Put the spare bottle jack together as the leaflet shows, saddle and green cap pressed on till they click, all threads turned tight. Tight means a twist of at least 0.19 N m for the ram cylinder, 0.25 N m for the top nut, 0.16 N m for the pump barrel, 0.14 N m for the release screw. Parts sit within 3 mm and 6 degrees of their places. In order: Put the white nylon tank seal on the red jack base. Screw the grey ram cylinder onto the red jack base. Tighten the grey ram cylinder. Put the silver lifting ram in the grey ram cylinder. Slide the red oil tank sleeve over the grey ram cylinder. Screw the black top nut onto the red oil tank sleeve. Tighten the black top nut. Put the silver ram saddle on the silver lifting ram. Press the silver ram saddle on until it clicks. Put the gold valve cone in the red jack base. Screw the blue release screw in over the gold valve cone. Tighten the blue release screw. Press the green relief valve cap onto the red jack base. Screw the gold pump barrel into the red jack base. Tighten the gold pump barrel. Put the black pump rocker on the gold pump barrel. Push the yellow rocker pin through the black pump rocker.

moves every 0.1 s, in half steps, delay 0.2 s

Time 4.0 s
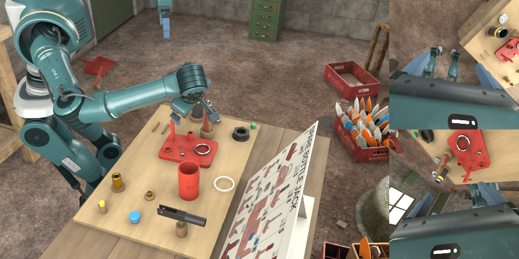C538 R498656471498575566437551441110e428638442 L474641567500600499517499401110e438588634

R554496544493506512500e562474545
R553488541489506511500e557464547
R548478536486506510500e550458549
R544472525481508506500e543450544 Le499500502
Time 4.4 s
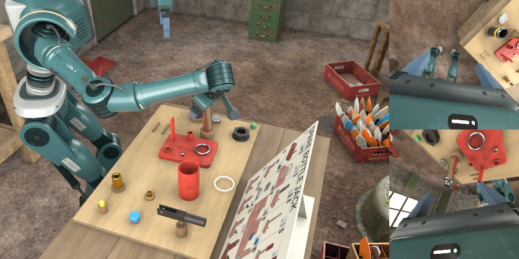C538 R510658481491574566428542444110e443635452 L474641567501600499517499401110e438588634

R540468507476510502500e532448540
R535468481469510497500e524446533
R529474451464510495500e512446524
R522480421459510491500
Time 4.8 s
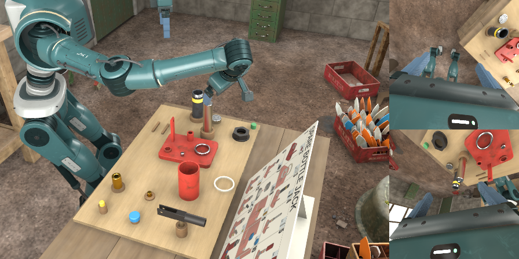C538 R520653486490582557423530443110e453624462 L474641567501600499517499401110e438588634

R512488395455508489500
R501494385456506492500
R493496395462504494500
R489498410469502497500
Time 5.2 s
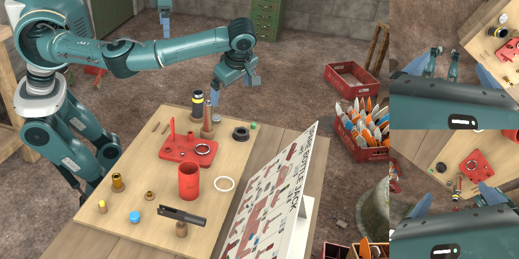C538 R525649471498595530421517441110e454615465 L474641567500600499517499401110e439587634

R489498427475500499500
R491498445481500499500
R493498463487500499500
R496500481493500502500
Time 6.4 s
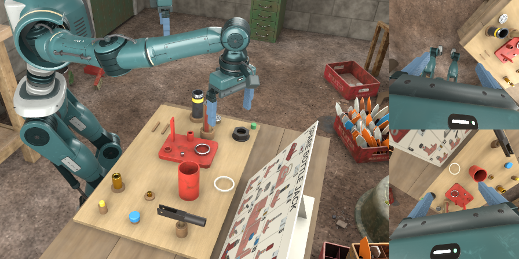C538 R522648446500600500421500439106e451612461 L474641567500600499517499401110e439587634

R498536493502444501500
R500568496500466500500
R501598498
R501608498
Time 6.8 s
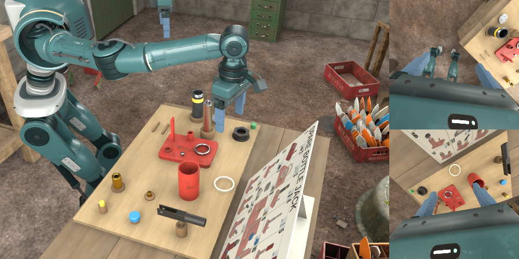C538 R522653444501600501445502417085e450614459 L474641567500600499517499401110e439587634

R500606500
R499606502
R500604500
R501602498
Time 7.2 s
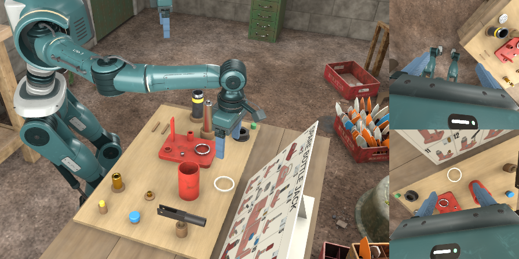C538 R522675444501600501449502414085e447624455 L474641567500600499517499401110e439587634

R500590500
R500566500
R500540500
R500516500
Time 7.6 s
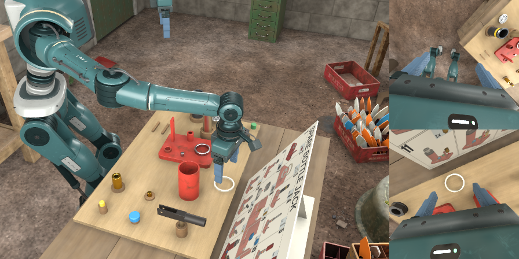C538 R521696444501600501448502414085e448633456 L474641567500600499517499401110e439587634

hold
hold
hold
hold
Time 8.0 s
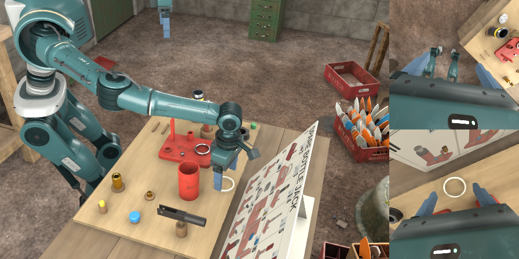C538 R521702444501600501448502414085e448635457 L474641567500600499517499401110e439587634

R497506501
R496514500
R496522499
R498524499
R499522502
R502514501
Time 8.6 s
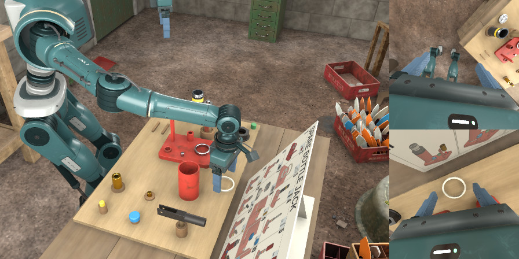C538 R521704443501600501448502414085e448636457 L474641567500600499517499401110e439587634

hold
R500502500
hold
R498500499500500500460
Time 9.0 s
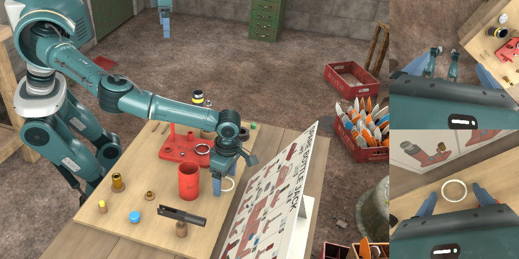C538 R521708444501600501448502414085e448637458 L474641567500600499517499401110e439587634

R498500499500500500460
R500500500500500500461
hold
hold
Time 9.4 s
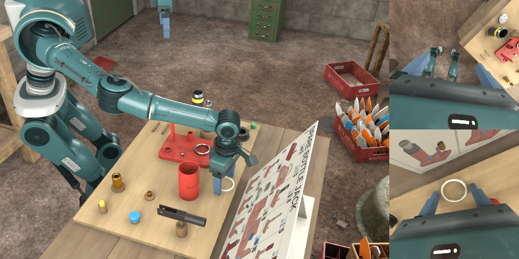C538 R520708444502600501448502414074e448637457 L474641567500600499517499401110e439587634

hold
hold
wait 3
R500488500
R499476502500498500500
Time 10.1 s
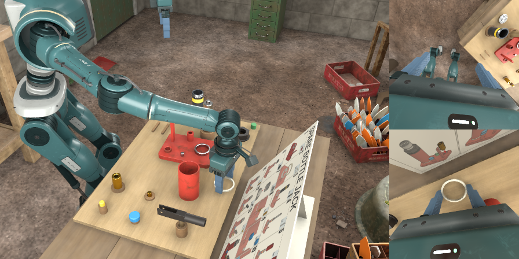C538 R521708444501600501448502414058e448637458 L474641567500600499517499401110e439587634

R492466516500494500500
R484460537500488500500
R472466558500484500500
R464476576502482501500e465482468
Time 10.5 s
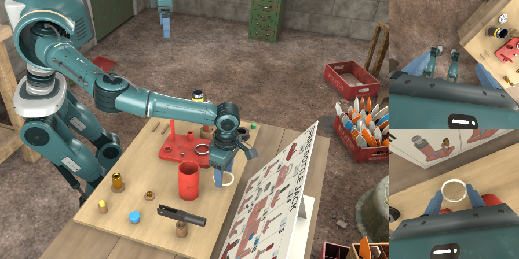C538 R520702446502600501451502413058e446635455 L474641567500600499517499401110e439587634

R461486586502482501500e477482476
R461494586501482503500e484490485
R462500582501482503500
R466504573502484501500
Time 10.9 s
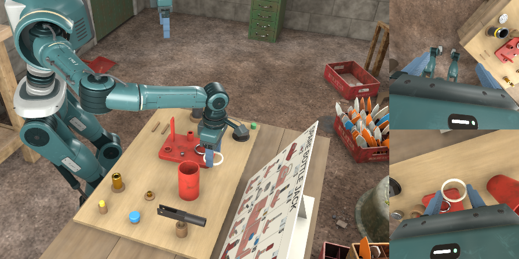C538 R512697463502600501463502407058e439631448 L474641567500600499517499401110e439588634

R476508551502488501500
R487512529502492501500
R495510513
hold
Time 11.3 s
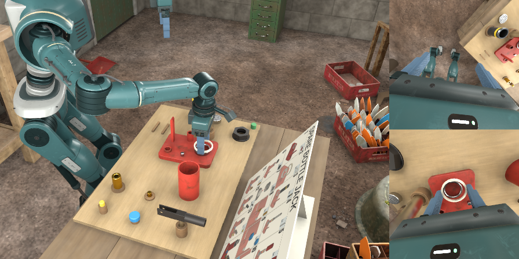C538 R506698477501600502473502404058e437631447 L474641567501600499517499401110e438588634

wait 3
R500506500498500499500
R500512500
R500518500
R501520498
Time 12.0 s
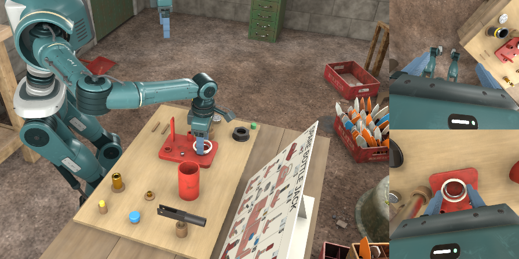C538 R505699478501600502474502403058e438632447 L474641567500600499517499401110e438588634

R500518500
R500514500
hold
hold
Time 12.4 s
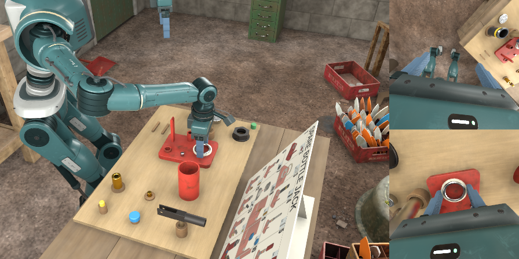C538 R505703477501600502474502403058e438633447 L474641567500600499517499401110e438588634

hold
R500504500500500500514
hold
hold
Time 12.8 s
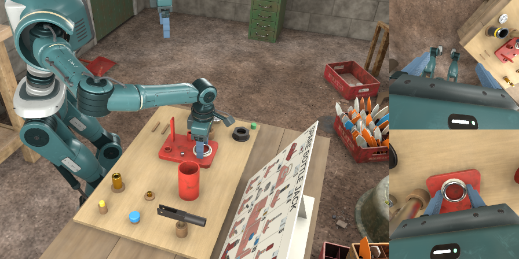C538 R505703477501600502474502403058e438633447 L474641567501600499517499401110e438588634

hold
hold
hold
R498496495
R498488495
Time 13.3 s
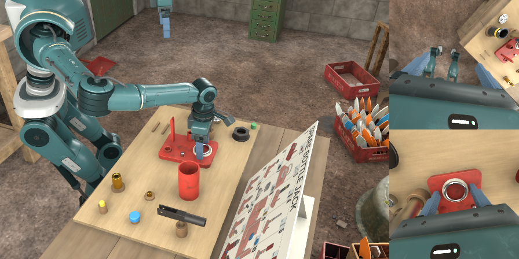C538 R506703478501600502474502403071e438633448 L474641567500600499517499401110e438588634

R501476498
R502464501500500500490
R501448503
R499430504
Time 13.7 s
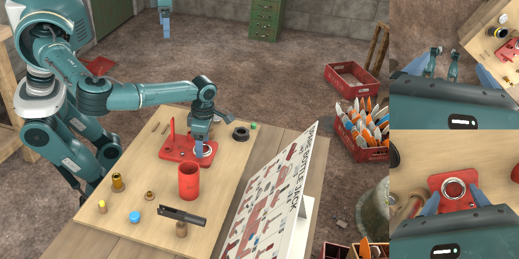C538 R505700477501600502474502403070e438632447 L474641567500600499517499401110e438588634

R498414510
R499404519
R498408533
R499412549500498500500
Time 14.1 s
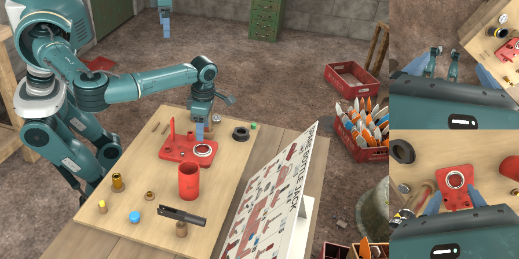C538 R505684479501600502474502403062e437628446 L474641567500600499517499401110e438588634

R498428568
R497448582e534476530
R495474592
R495492599
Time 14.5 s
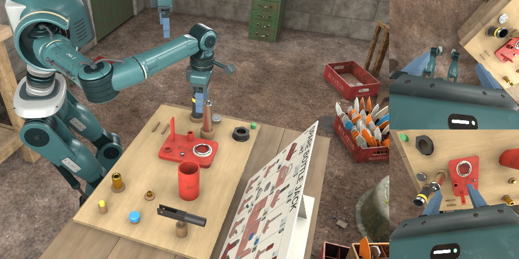C538 R505666491501600502475502403062e441624450 L474641567500600499517499401110e438588634

R495508603
R495518599
R496530590
R497540576
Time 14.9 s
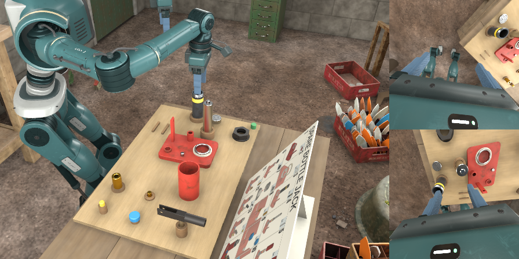C538 R504665513500600502475502403062e450621458 L474641567500600499517499401110e439588634

R497540548
R498530521
R500516506
R500506500
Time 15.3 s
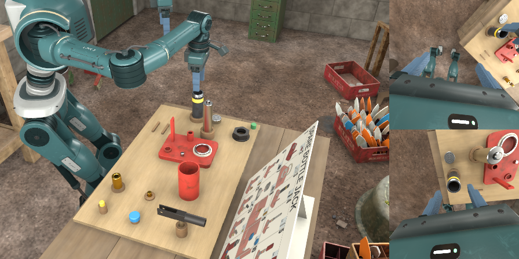C538 R503673526500600502475502403062e456624467 L474641567500600499517499401110e438588634

hold
hold
hold
R498508499
R496520499
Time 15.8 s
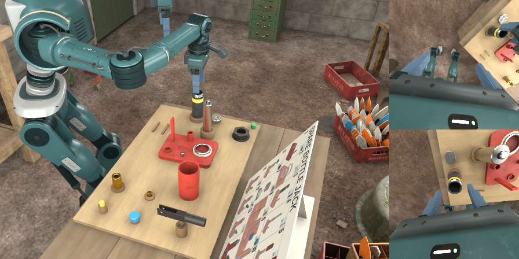C538 R503675527500600503475503403062e456625467 L474641567500600499517499401110e438588634

R496532499
R498542499500502500500
R500546500
R500546500
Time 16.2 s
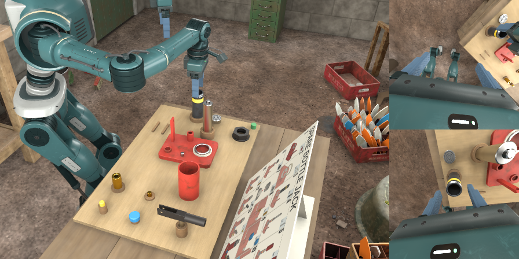C538 R502680527500600503475503403062e456627467 L474641567500600499517499401110e438588634

R500534500e500504500
R501520498
R500508500
R500504500
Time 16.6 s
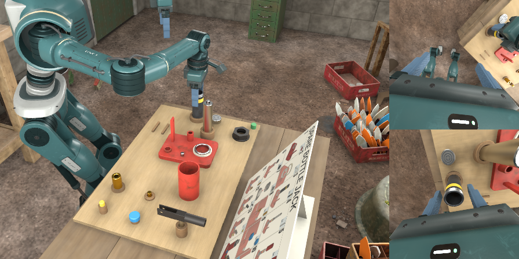C538 R502688527500600503474502403062e456630467 L474641567500600499517499401110e438588634

hold
R500500500500500500461
hold
hold
hold
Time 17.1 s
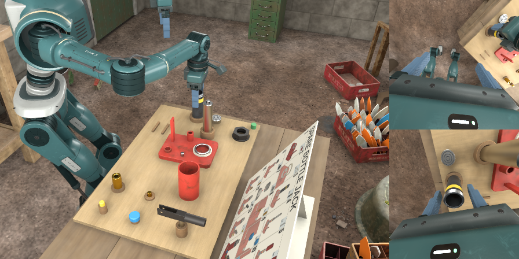C538 R502689526500600503474503403061e456630467 L474641567500600499517499401110e438588634

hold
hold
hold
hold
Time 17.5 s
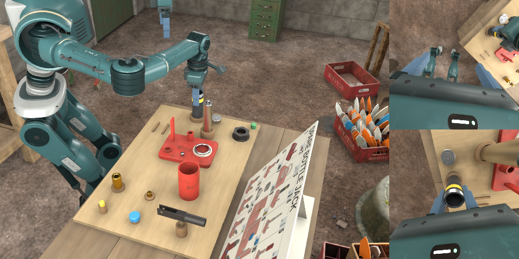C538 R502689527500600503474503403039e456630467 L474641567500600499517499401110e438588634

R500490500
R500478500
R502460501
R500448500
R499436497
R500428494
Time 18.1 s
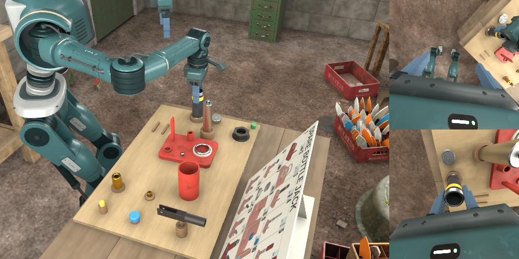C538 R502685526500600503474503403040e456628466 L474641567500600499517499401110e439588634

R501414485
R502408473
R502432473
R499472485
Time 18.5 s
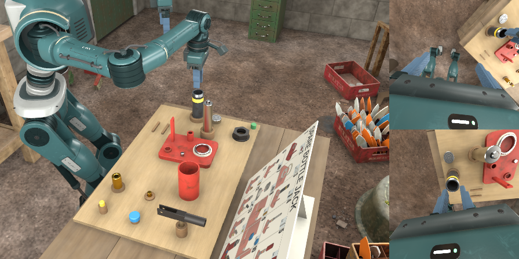C538 R502669525500600503474503403024e456622466 L474641567500600499517499401110e438588634

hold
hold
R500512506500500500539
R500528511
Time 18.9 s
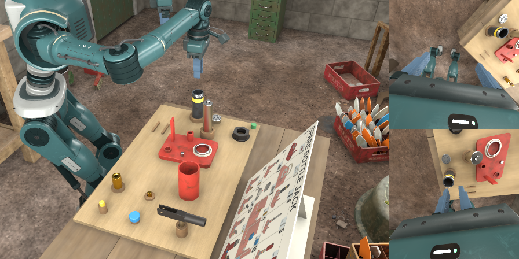C538 R502660521500600503474503403023e454619464 L474641567500600499517499401110e438588634

R499550519
R500564523
R500556517
R501538509499500502500
